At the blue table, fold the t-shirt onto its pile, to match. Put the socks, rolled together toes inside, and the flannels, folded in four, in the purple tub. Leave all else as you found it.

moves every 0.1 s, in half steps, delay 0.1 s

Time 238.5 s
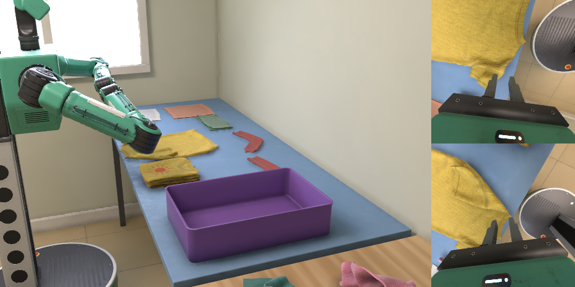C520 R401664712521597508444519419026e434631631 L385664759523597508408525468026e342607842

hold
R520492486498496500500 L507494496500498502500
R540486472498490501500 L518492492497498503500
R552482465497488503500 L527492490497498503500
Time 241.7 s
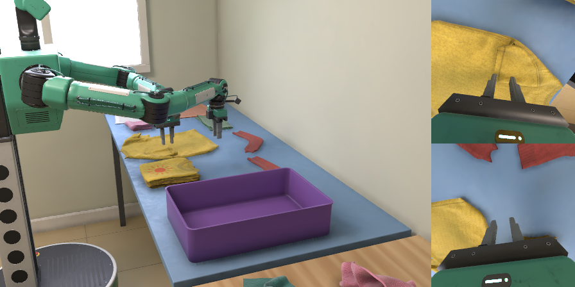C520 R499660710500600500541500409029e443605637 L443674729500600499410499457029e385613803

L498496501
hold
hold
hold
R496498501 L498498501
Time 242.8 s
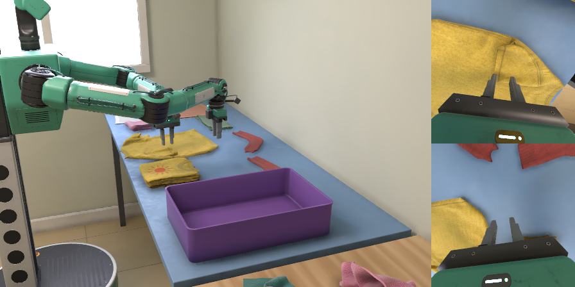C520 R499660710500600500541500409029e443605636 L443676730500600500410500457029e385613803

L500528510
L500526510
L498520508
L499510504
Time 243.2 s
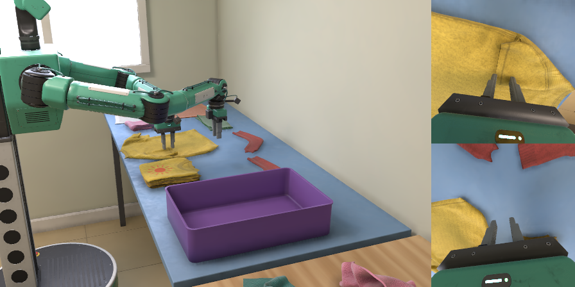C520 R499660710500600500541499409029e443605637 L443682732499600500410499457029e384616804

hold
L498498500
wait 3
L498500500
hold
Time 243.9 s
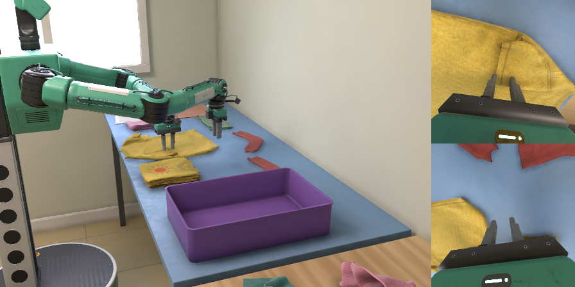C520 R499660710500600500541499409029e443605637 L443682732500600500410500457029e384616804

L498502500
L498502500
L498504500
L498504500
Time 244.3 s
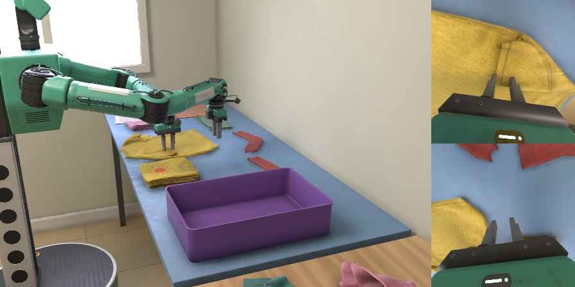C520 R499660710500600500541499409029e443605637 L443683732500600500410500457029e384617804

L496502499500500500494
L494502499
L492504498500500500496
L492504498
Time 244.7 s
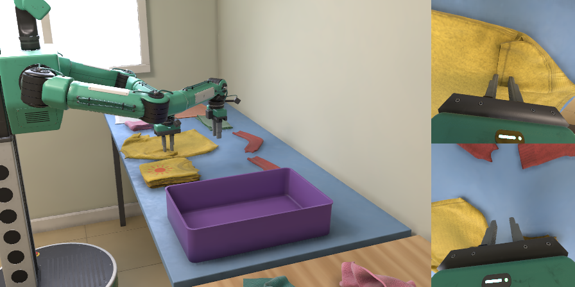C520 R499660710500600500541499409029e443605637 L442684732500600500410499457019e384617804

L492502498500500500494
L492502498
L492502498500500500496
L492502498
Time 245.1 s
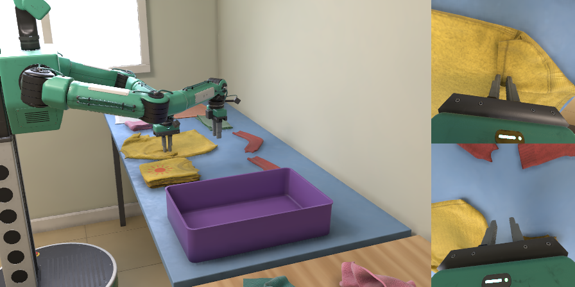C520 R499660710500600500541499409029e443605637 L442684731500600500410500457009e383617804

L491504496500500500497
L491502496
L492502498500500500495
hold
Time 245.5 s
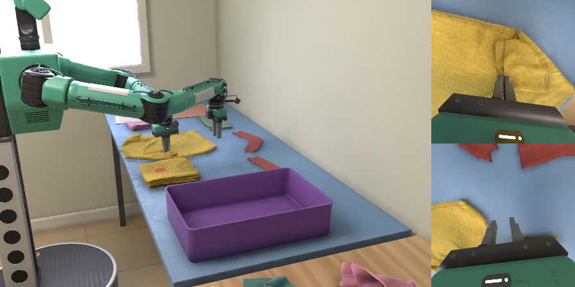C520 R499660710500600500541499409029e443605637 L440684731500600500410500457001e383618804

L496504499
hold
hold
L496502501
hold
hold
L496504499
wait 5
L495484497500498500500
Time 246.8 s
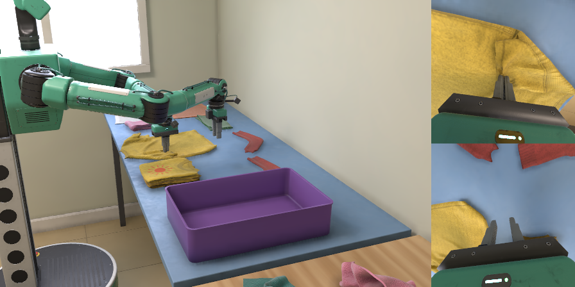C520 R499660710500600500541499409029e443605637 L440684731500600500410500457001e383618804

L493470494500494500500
L492458492500492500500
L490452489500490500500
L489448487500488500500
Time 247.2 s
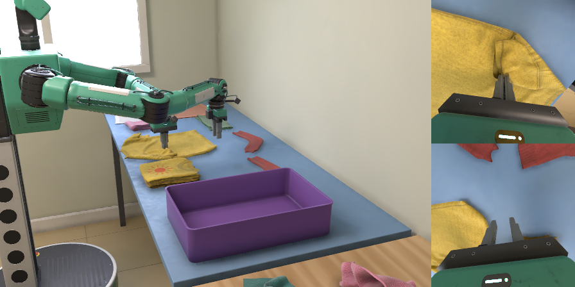C520 R499660710500600500541499409029e443605637 L439676729500600500412500452001e384615805

L487452485500488500500
L488454481500484500500
L487458478500478500500
L487462476500476500500
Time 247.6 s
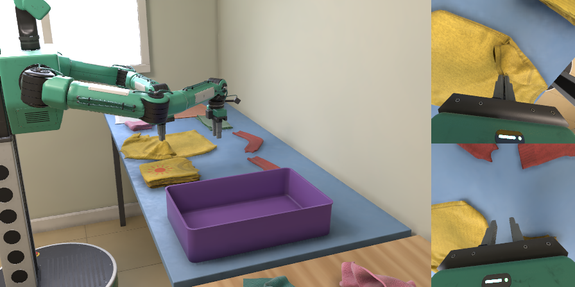C520 R499660710500600500541499409029e443605637 L436667725500600500419500441001e386612803

L488466474500476500500
L488474474500478500500
L487480476500482500500e512490484
L489484479500484500500
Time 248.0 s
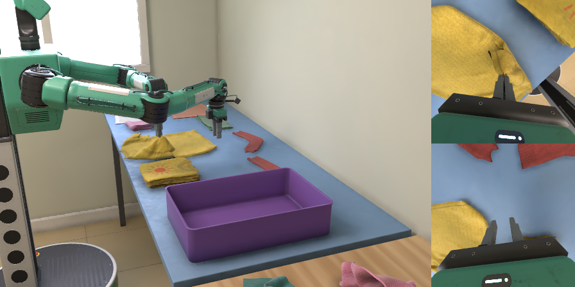C520 R499660710500600500541499409029e443605637 L434661720500600500430500429001e388610801

L492488484500486500500
L494494490
hold
hold
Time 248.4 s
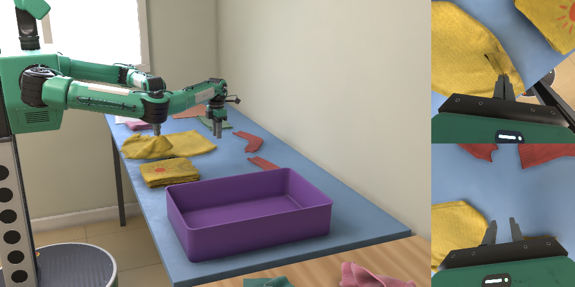C520 R499660710500600500541499409029e443605637 L433659717500600500434500425001e389610799

hold
R486504515502500500500 L495496495500494500500
R474512531504502501500 L491494487500488500500
R464518539504502501500 L488492483500482500500
R462520540504502501500 L488492481500480500500
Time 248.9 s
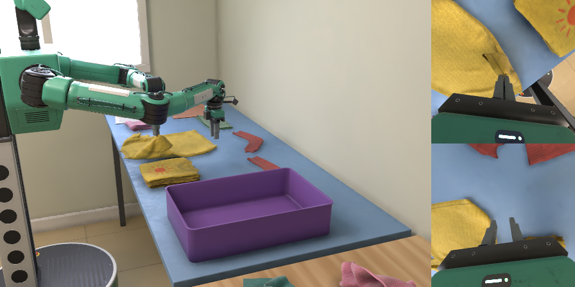C520 R495663716500600502540502408029e442608638 L432659715500600500441500420001e389610798

R462526540503504503500 L486492480500478500500
R463530534503504503500 L486492480500476500500
R467534525504502501500 L484492482500476500500
R473534518 L483494484500476500500
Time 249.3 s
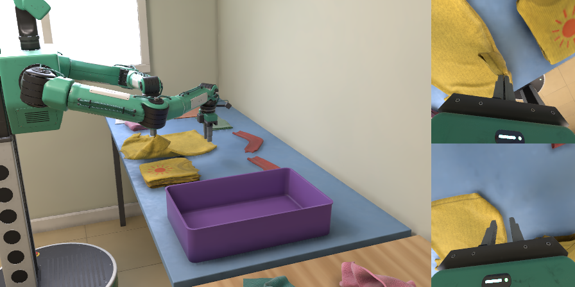C520 R487670723498600504538505408029e441613641 L429657711500600500455500410001e391611795

R479534511502500500500 L484494488500478500500
R482532508 L486496490500480500500
R485528503 L487496493500482500500
R489522502e497506503 L489496493500486500500
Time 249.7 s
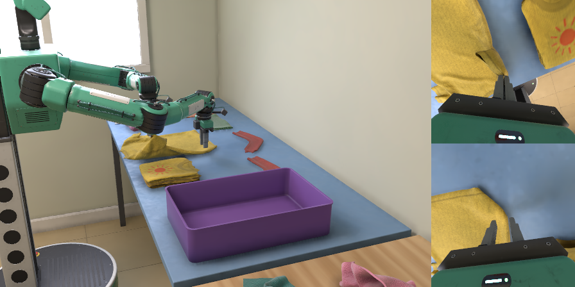C520 R484677725498600505538505408029e439617642 L427657708500600500470500405001e391612794

R494512501 L493498496
hold
hold
R498498500
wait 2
R498508500
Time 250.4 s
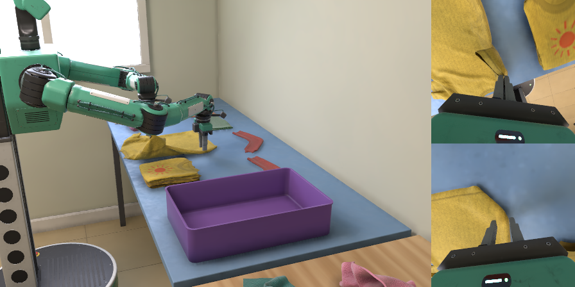C520 R483679725498600505538506408029e439617642 L426657708499600500473500404001e391613793

R499518498
R499522498
R499520498
R499510498
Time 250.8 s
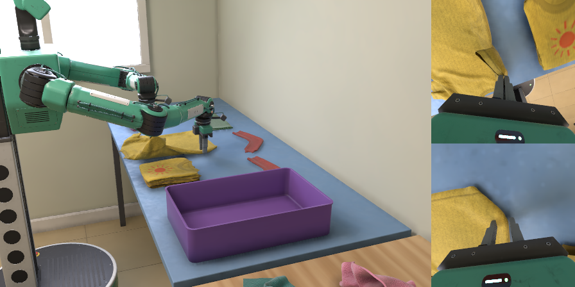C520 R483683725498600505538506408029e438619642 L426657708499600500473500404001e391613793

hold
hold
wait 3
R498500501
R498504501
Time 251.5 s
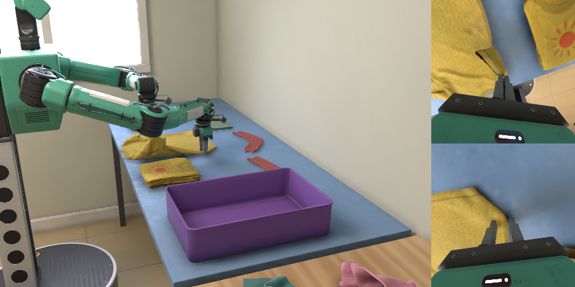C520 R483684725498600505538506408029e438619642 L426657708499600500473500404001e391613793

R498504500
R498504500
R498504500
R496504499500500500496
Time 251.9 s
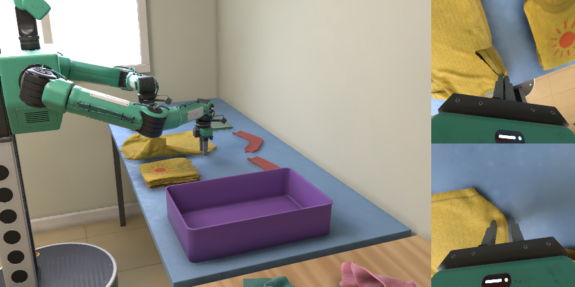C520 R483685725498600505538506408029e438620642 L426656708500600500473500404001e391613793

R496504501
R495504503500500500494
R495504505
R495504505498500500492
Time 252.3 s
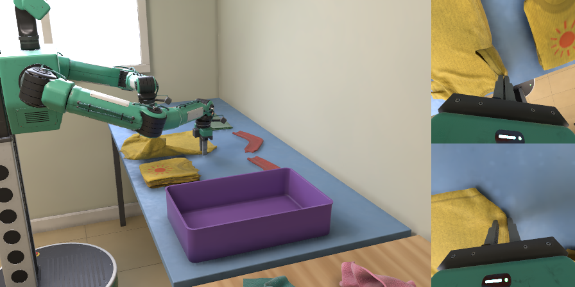C520 R483685725498600506538506408021e438620642 L426657708500600500473500404001e391613793

R495504505
R495504505500502502497
R495504505
R495504505500500500497
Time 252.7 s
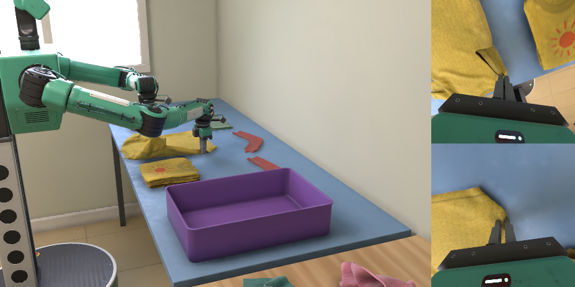C520 R483685727498600506537506407009e438620644 L426657708499600500473500404001e391613793

R494504507
R495504505
R495504503
hold
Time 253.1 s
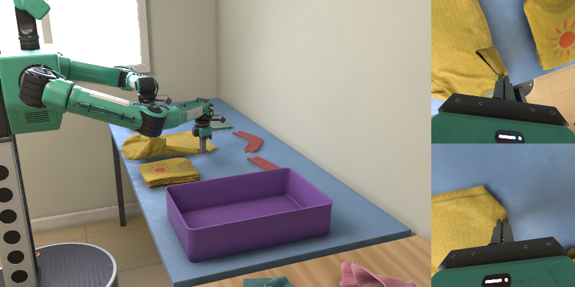C520 R482685728498600506537506407003e438620644 L426657708499600500473500404001e391613793

hold
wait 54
R495492503496500499500 L494496507500496500500
R492482506492500498500 L492494515500494498500
R491472510491498496500 L489494522499494498500
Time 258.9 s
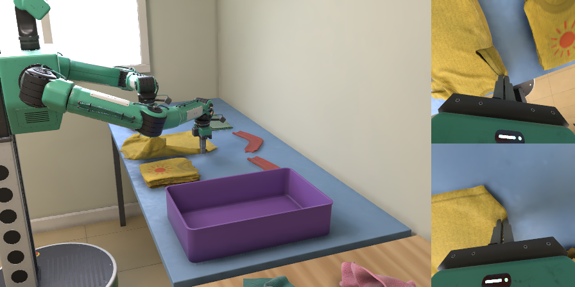C520 R482684728498600504537504407003e438619646 L426656709500600500474500403001e390613795

R493464513491498496500 L488494526497494497500
R490462514491500496500 L488494526495496497500
R490466516491500496500 L490496526493496496500
R490472516492500498500 L490498524492496498500
